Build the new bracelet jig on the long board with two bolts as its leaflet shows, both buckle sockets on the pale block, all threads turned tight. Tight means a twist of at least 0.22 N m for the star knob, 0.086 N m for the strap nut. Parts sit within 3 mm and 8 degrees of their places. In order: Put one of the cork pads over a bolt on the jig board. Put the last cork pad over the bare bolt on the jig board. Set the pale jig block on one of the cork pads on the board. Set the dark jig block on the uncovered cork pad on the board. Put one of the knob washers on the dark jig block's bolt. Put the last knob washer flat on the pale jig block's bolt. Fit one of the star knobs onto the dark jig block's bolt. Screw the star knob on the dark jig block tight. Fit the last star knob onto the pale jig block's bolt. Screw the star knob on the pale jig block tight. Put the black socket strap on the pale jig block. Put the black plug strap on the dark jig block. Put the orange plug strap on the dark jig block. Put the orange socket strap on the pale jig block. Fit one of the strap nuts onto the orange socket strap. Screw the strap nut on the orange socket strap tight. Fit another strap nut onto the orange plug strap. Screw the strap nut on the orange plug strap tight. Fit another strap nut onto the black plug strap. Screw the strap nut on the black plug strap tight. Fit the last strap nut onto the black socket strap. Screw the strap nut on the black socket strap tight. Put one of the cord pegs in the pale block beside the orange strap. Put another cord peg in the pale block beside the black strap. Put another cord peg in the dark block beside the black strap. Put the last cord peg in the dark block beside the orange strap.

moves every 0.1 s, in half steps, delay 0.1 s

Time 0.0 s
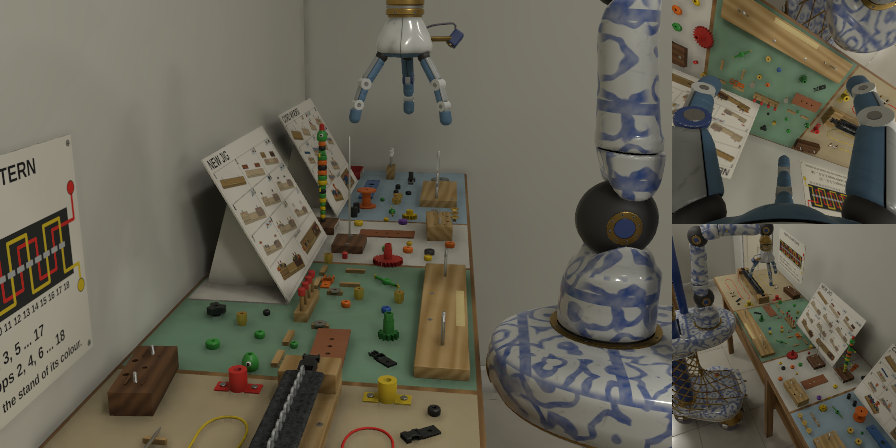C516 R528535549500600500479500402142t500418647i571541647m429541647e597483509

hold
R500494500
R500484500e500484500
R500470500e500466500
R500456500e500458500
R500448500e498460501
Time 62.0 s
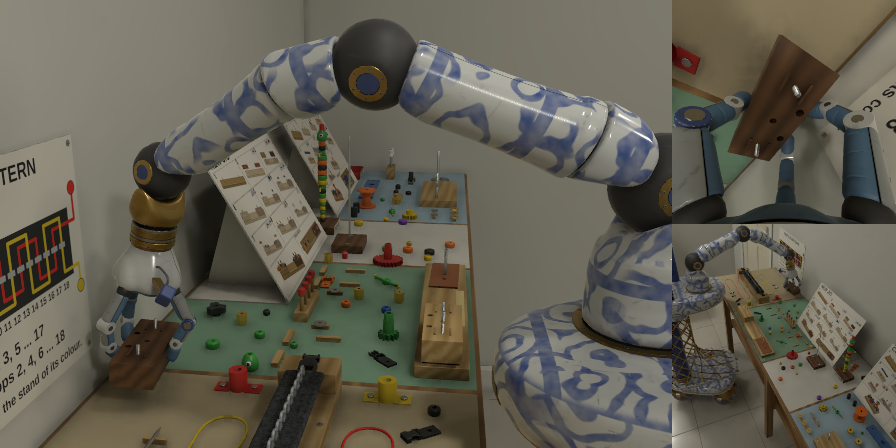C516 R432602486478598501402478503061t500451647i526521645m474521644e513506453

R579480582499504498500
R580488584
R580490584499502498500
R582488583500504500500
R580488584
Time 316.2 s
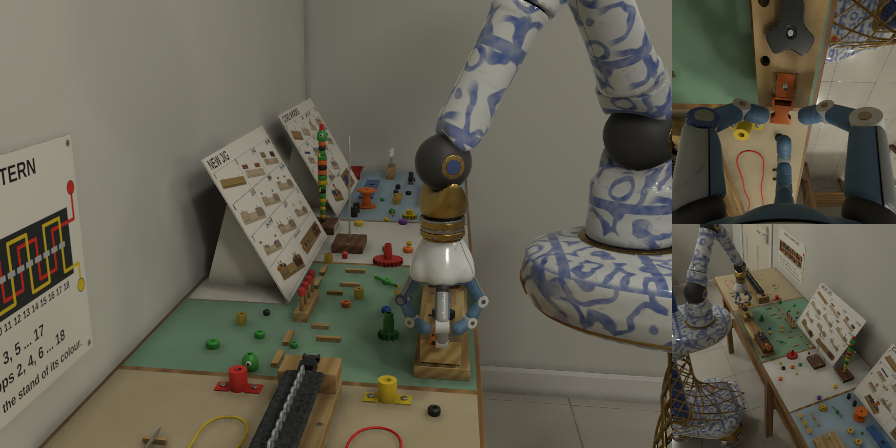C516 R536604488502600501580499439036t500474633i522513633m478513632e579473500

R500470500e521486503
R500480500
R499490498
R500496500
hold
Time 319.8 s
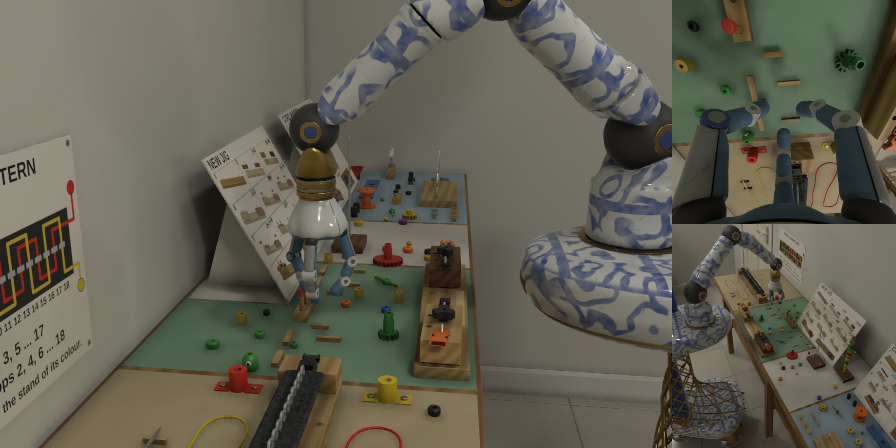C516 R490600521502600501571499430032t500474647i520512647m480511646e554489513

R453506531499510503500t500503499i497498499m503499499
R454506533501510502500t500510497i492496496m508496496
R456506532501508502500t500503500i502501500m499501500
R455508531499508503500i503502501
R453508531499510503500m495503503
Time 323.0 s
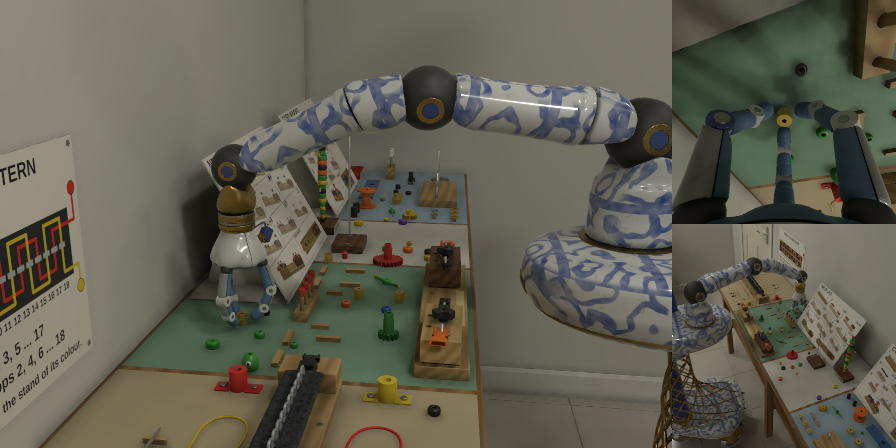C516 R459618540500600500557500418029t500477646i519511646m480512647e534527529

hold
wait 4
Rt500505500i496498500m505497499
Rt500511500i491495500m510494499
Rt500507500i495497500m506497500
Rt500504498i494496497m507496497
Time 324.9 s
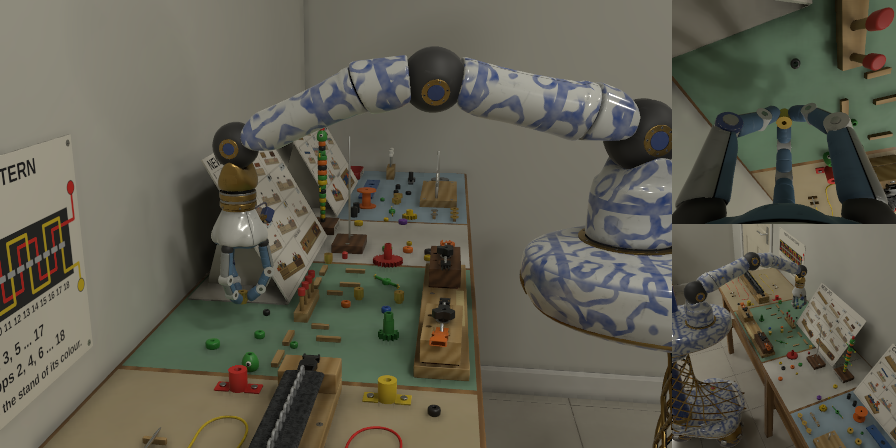C516 R462605539499600500558500419012t500486645i513507645m488507645e539511524

R602474445501482497500
R606478443501480497500
R603482446501480497500
R605482446501480497500e566430471
R605482446501480497500e567438473
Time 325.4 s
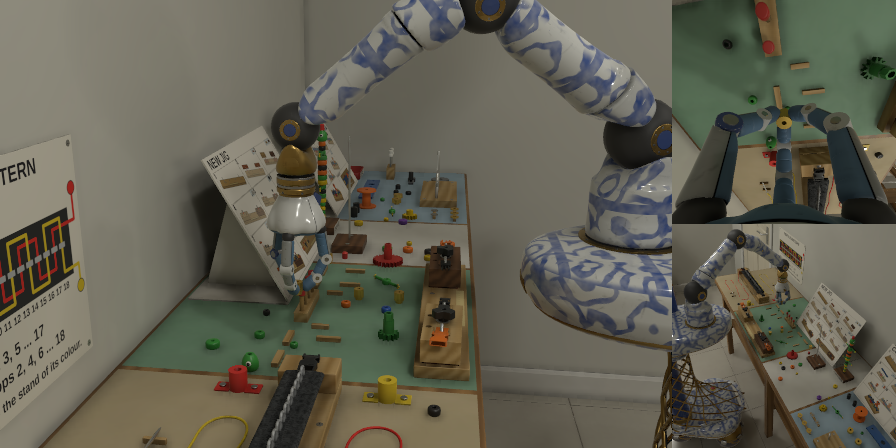C516 R490599524499600500572501430012t500486645i513507645m488507645e557486514

R604482444499480498500e567444479
R605482446499480498500
R605482446501480497500
R604482444501480497500
R600484445501480497500
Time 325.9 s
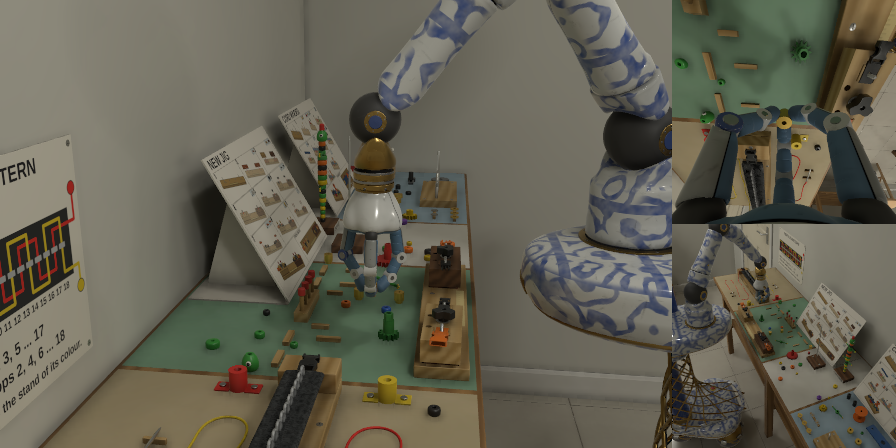C516 R519594508499600500584501445012t500486645i513507645m488507645e577471511

R590486452500482496500
R576490459500486496500
R546506476499492498500
R515520490
R504516498
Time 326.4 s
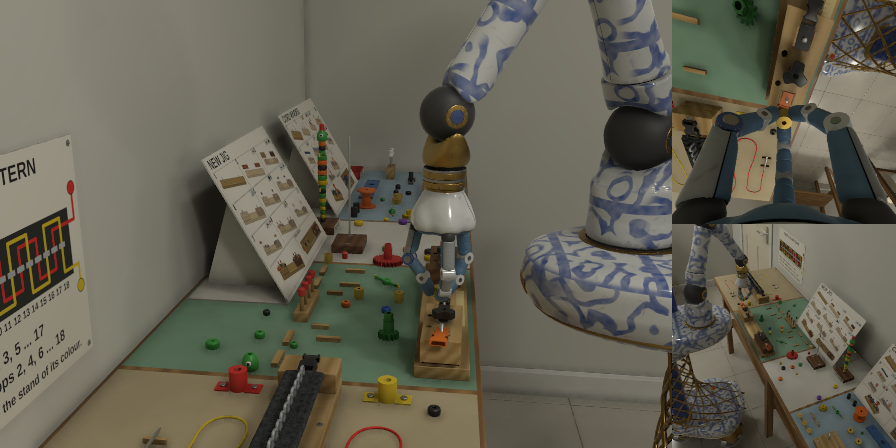C516 R538593498499600500590500456012t500486645i513507645m488507645e586467511

hold
hold
hold
hold
hold
hold
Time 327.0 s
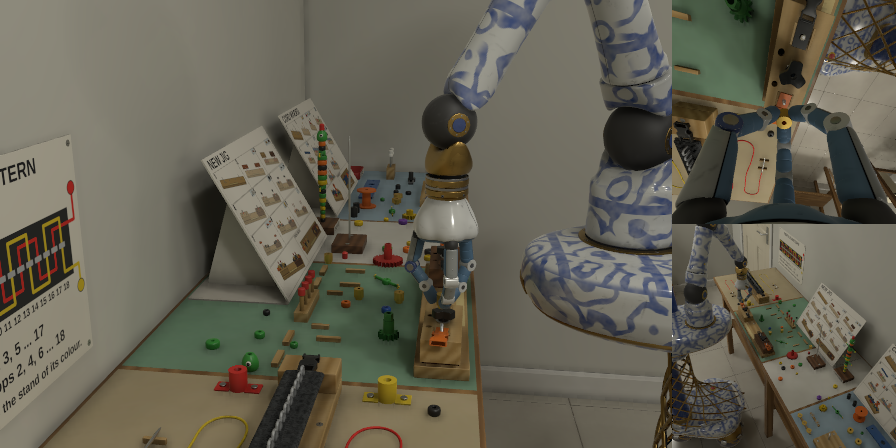C516 R538594498500600500590500456012t500486645i513507645m488507645e585467511

R499516498504498500500i483491490m517488488e494510478
R499530498507498501500e486516467
R499526498e484514476
R501516502503500501500e489508490
R501514502
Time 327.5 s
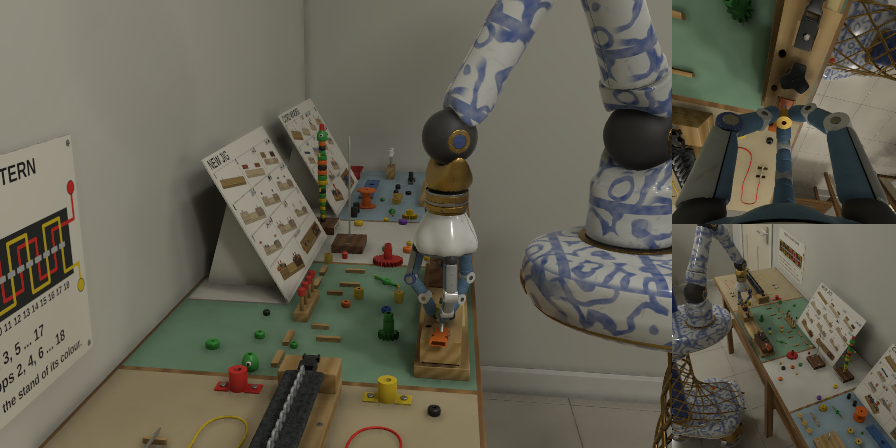C516 R538600498500600503590502457012t500486646i513507645m488506645e582470506

R500512500
R500506500
hold
hold
hold
hold
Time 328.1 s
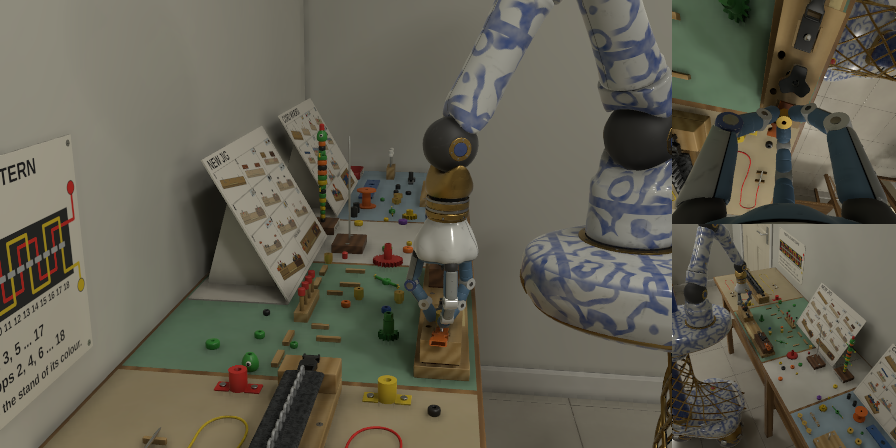C516 R538601498499600504590502457012t500486646i513507645m488506645e581470505

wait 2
R500506500t500513493i484492491m516490490
R500510500500502500500i485492492m515490491
R500506500500512500500t500512494i486492492
R501502502500526500500m514490491
R499502503500550500500
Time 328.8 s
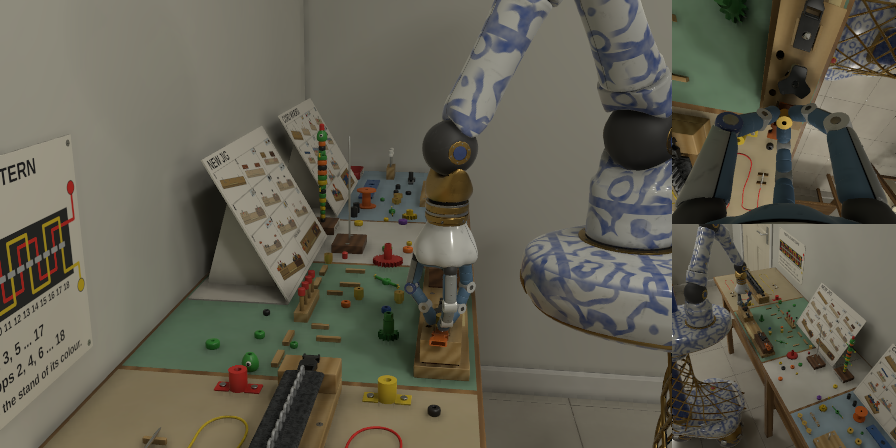C516 R538603498500600504587502451012t500486645i513507645m488506645e581471504

R499502503500572500500t500511494
R501502502500592500500i486493493e509508472
R501502502500602500500
R500502500502606499500
R499502503502608499500
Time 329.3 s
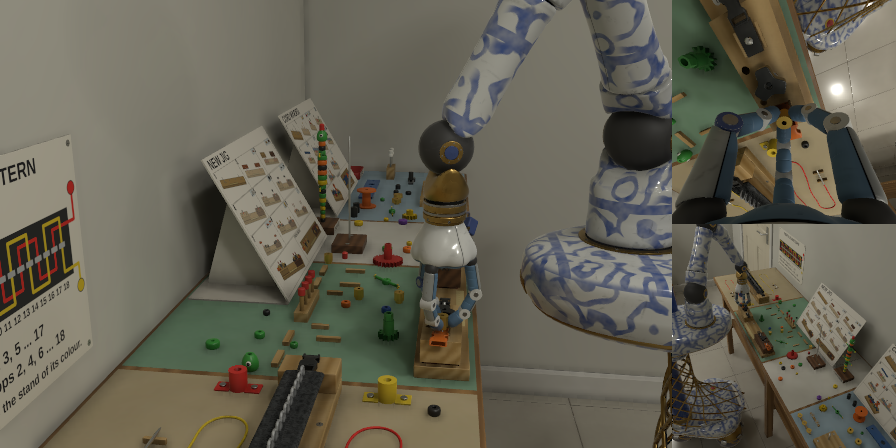C516 R538603498502600503526502404012t500486645i513507645m488506645e582473498

R499502503501608502500e509512469
R501502502501606502500t500511495m513491492
R501502502500606500500
R499502503500608500500e509514472
R501502502500608500500
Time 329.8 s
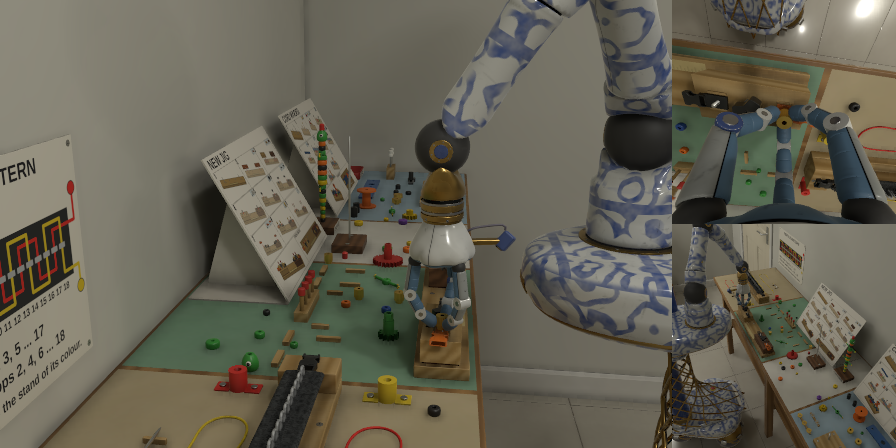C516 R538603498503600500432502427012t500486646i513507646m489506645e585476490

R501502502500608500500
R499502503500606500500e513516467
R501502502501606502500
R501502502501608502500
R499502503501606502500e515520466
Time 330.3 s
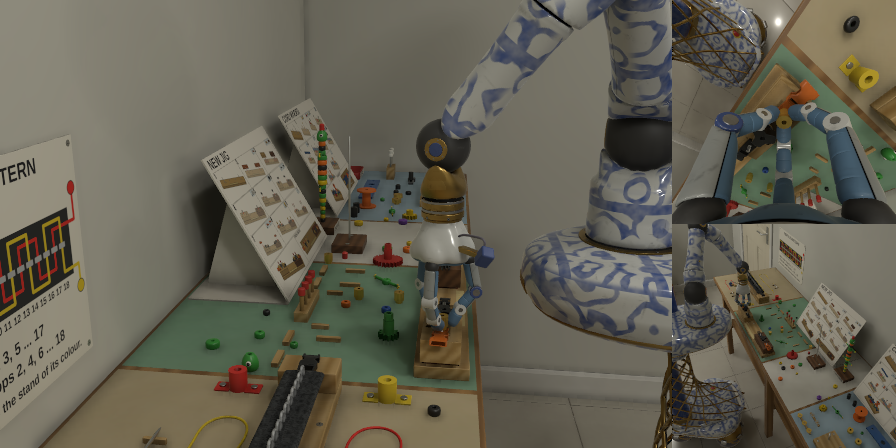C516 R538603498501600497402502520012t500486646i513507646m489506645e589480482

R500502500500606500500
R500502500500606500500e517524465
R499502503501608502500
R500502500501608502500e520528464
R500502500501606502500
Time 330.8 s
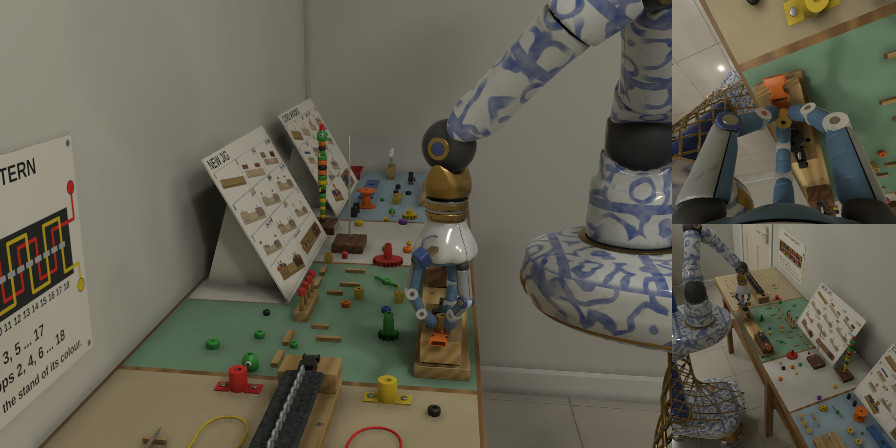C516 R538603498498600498466502594012t500485646i513506646m488506645e594486473

R498502501501606502500
R498502501501608502500e517536465
R499502503500608500500
R498502501500606500500e514538469
R498502501501600502500
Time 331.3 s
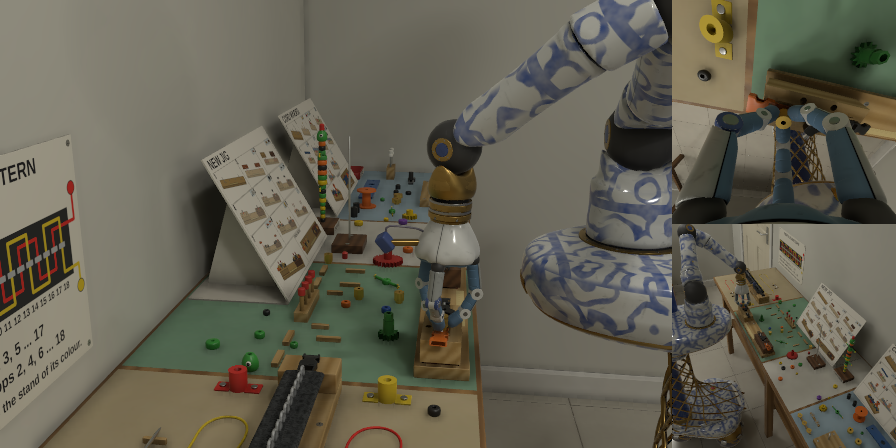C516 R538603498497600500562502578012t500485646i512506645m488506645e599495464

R499502503501560502500t500512494i488493493
R499502503500522500500
hold
hold
R499498503500498500500t500509495i491495495m510493494
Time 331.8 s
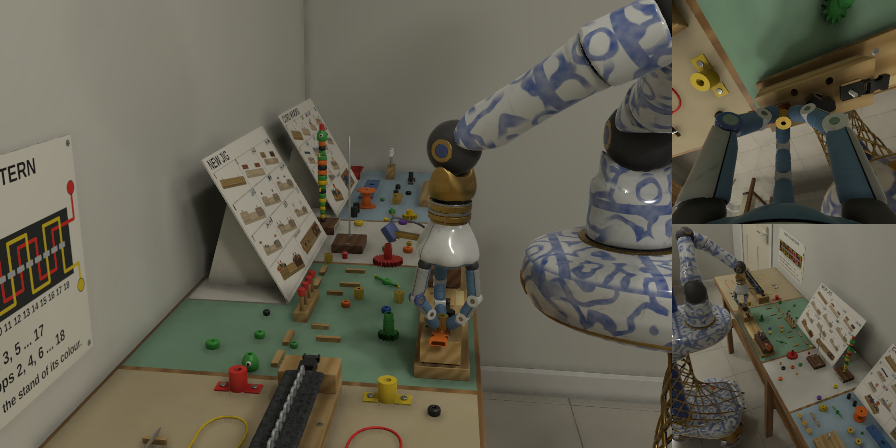C516 R538603498497600501587502550012t500486646i512507645m487506645e600497462

R499494503500494500500t500503498i497498498m504498498
R499486503502484499500t500499500i501500500m499500500
R498478501501470497500t500499500i501501500m499501500
R498482501500448496500t500498500i502501500e496480515
R498494501500426496500t500498500i502501500m499501499e491478518
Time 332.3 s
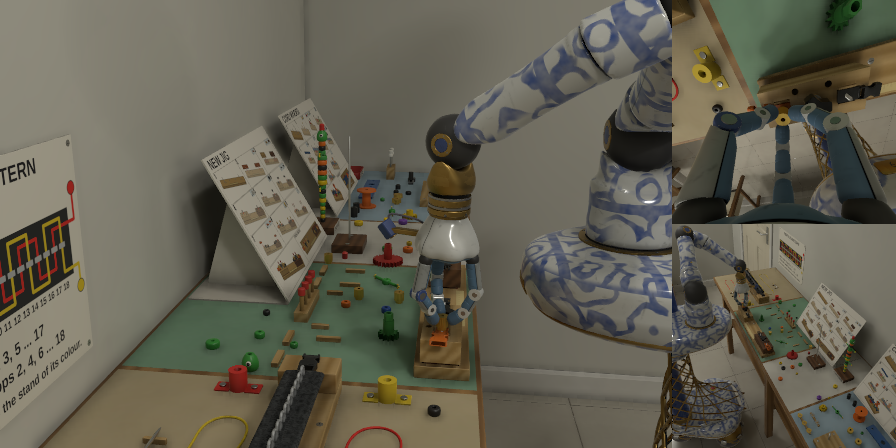C516 R538599498498600501576500565016t500484646i513507646m485507646e600494465

R500500500498408496500
R500500500498400496500t500498500i502501500m498502500e485468529
R500500500499396498500i502502501m499502501
R500500500500394500500i502502501m499502501e488470530
R501498502500394500500i502501501
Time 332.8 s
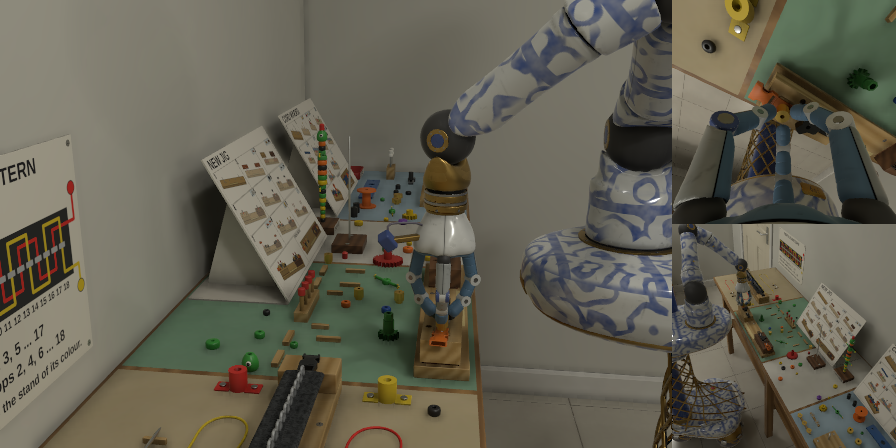C516 R538599498500600500494500600021t500481646i516509646m484509646e596485473

R500498500500392500500t500499500
R500500500499392498500e486474536
R500500500499394498500
R500498500500394500500
R500498500500394500500
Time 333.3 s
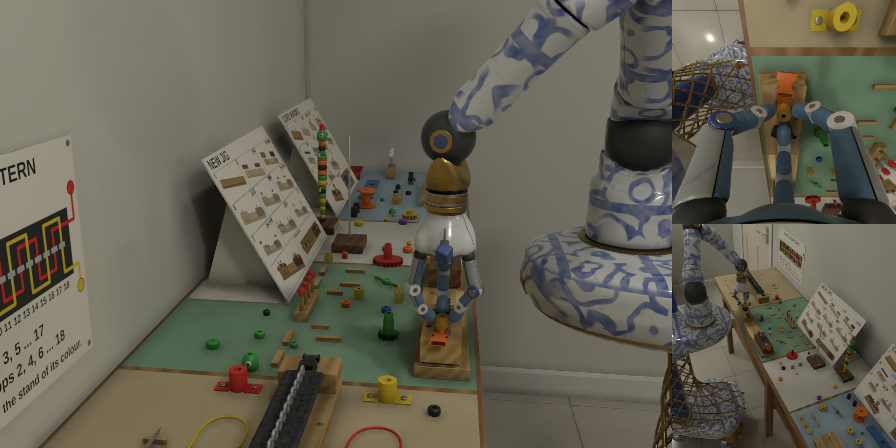C516 R538599498500600500411500546023t500480646i517510647m483509646e592477484

R500500500500396500500e486482531
R500500500502394499500
R500500500501394497500
R500498500499394498500
R500498500499394498500e489488532
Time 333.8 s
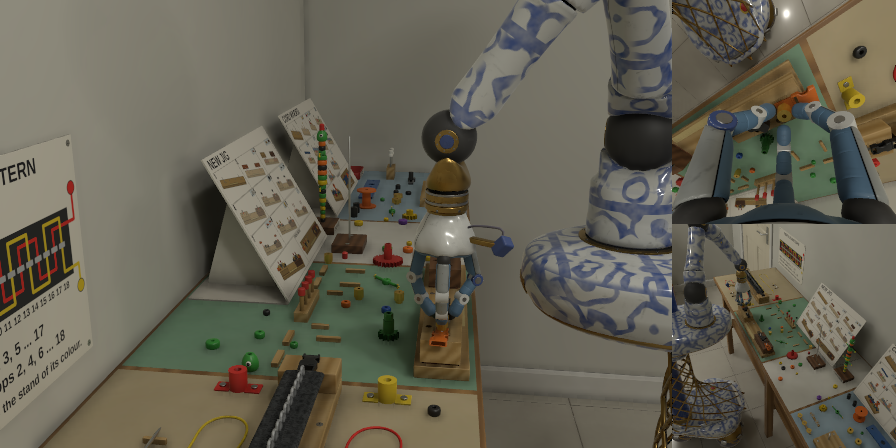C516 R538599498500600501415500448023t500480646i517510647m483509646e588472494

R500500500500394500500
R500500500500394500500
R500498500499394498500
R500500500499394498500e490494525
R500500500500394500500
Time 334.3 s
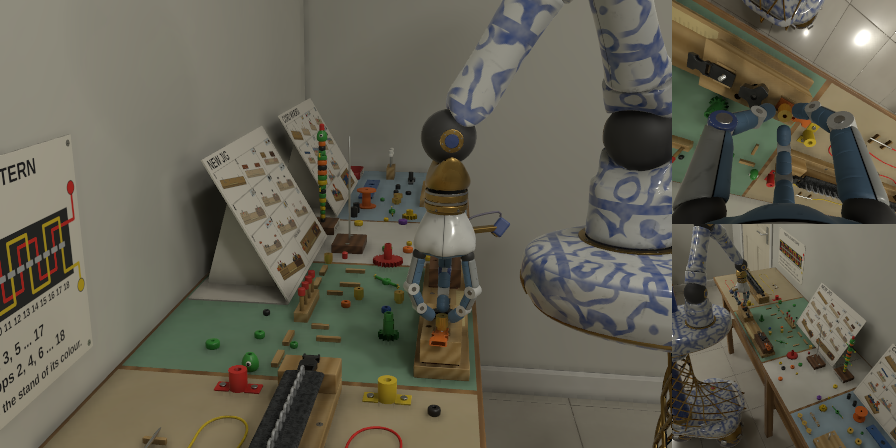C516 R538599498500600500501500400023t500480646i517510647m483509646e584470502

R500500500500396500500
R500500500500394500500
R500498500500394500500
R500500500500394500500e490496520
R501506502499394498500
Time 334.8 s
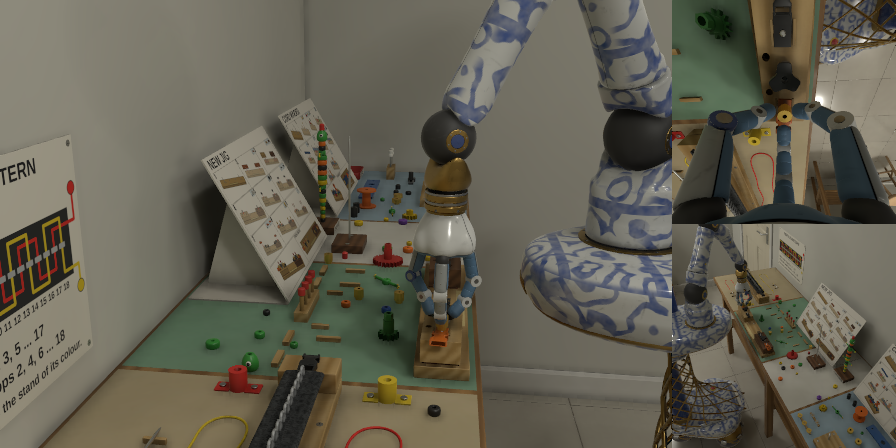C516 R538599498500600501586501450023t500480646i517510647m483509646e581469509

R502510499499402498500
R500506500500442500500e486502522
R500502500500482500500
hold
hold
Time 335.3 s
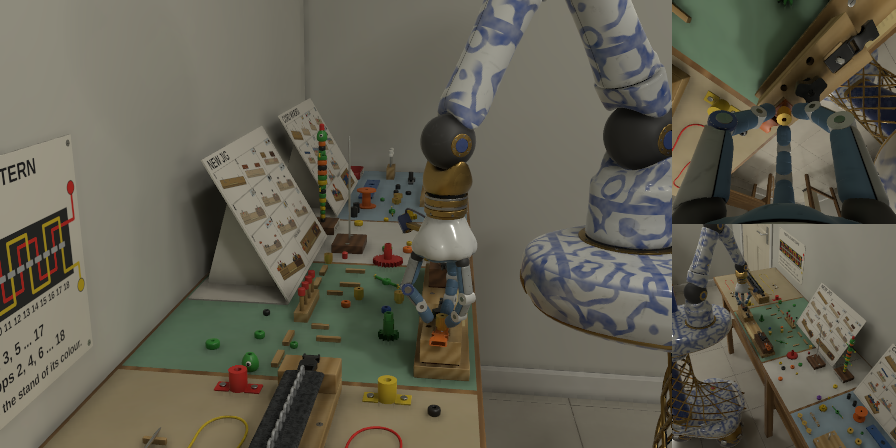C516 R538601498500600501600500505023t500480646i517510647m483509646e578470513

R500498500498504501500t500502500i497499500m502499500
R500498500500506500500t500504500i496498500m503498500
R500500500500514500500i495498500e498500505
R500500500500526500500t500504501i497498500m503498501
R501500502500550500500t500500499i497498498m502499499
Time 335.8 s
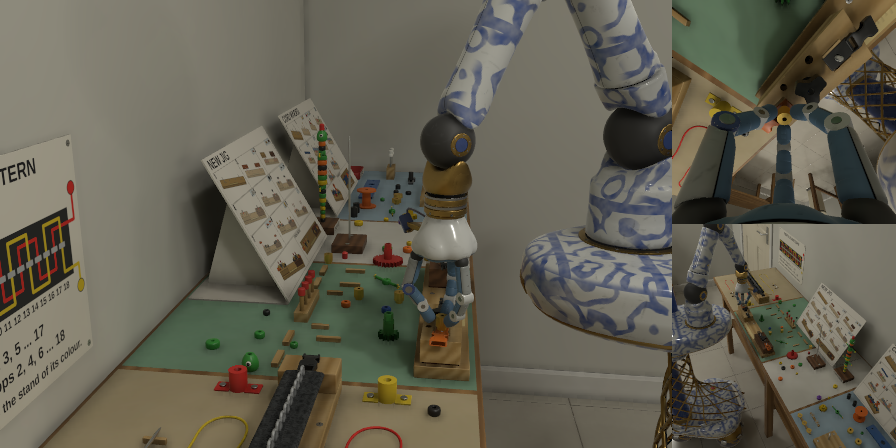C516 R538601498500600500600500497017t500484646i514508647m486508646e578469514

R500500500500574500500t500504497i492496495m507496496
R500500500500590500500t500508495i487493492m512493492
R500500500501602502500t500511495i485493491m514491491
R500498500501606502500t500509496
R498498501500606500500e512502470
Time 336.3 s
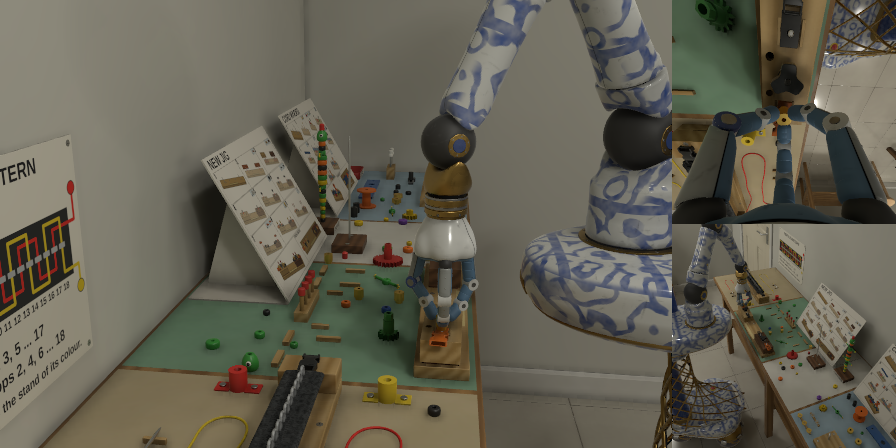C516 R538601498500600500567500426013t500486645i512506645m488507645e580470509

R498498501500608500500i486493492
R498498501500608500500
R498498501500606500500m512492493
R498498501500606500500
R498498501500608500500e517508465
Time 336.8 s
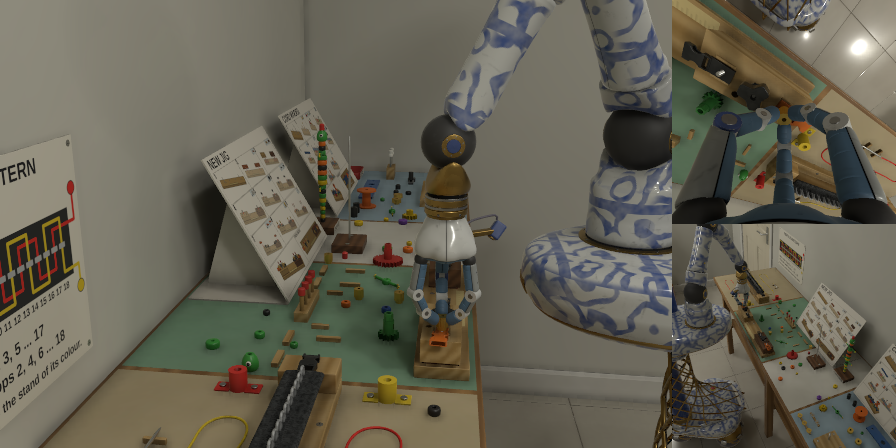C516 R538601498500600500470500405013t500486645i513506645m488507645e583471501

R499498503500606500500
R499498503503606501500
R499498503501606502500
R501498502500608500500
R499498503500608500500e515516462
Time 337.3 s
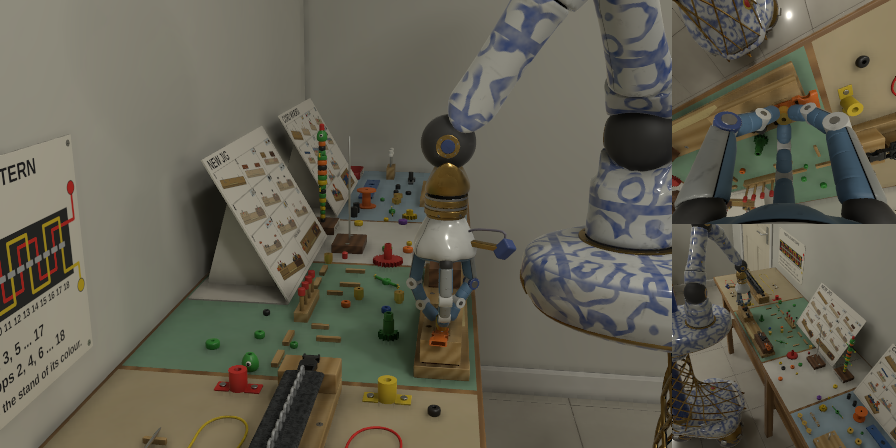C516 R538601498500600500403500476013t500485645i513506645m488507645e587474492

R499500503501606502500
R501498502501606502500
R501498502500608500500e517522461
R501500502500608500500
R501498502501608502500
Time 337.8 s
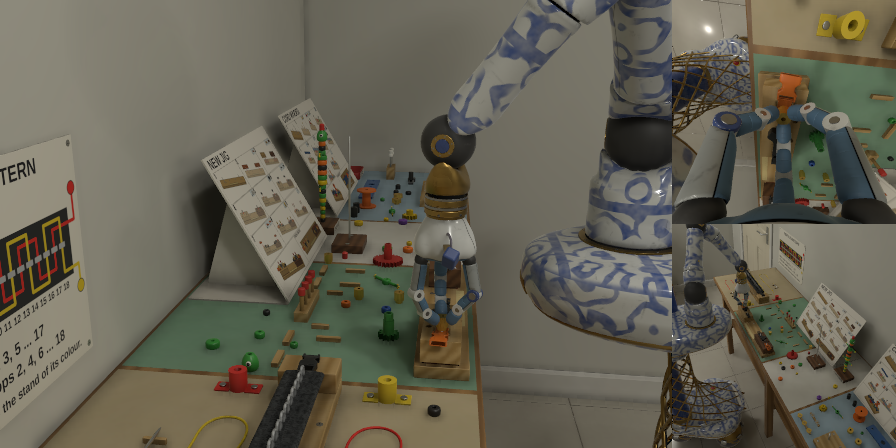C516 R538601498500600500430500572013t500485645i512506645m488507645e592480481

R501498502501606502500e517526461
R501500502500606500500
R501500502500608500500
R499498503501606502500e516532464
R500498500501608502500
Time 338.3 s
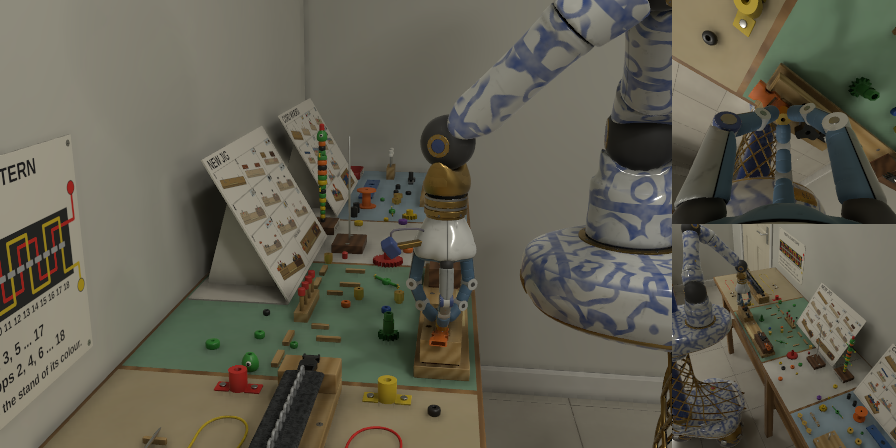C516 R538601498500600500525500597013t500485645i512506645m487506645e596487471

R500500500500608500500
R499500503500598500500e511532472
R498498501500560500500
R500498500500520500500
hold
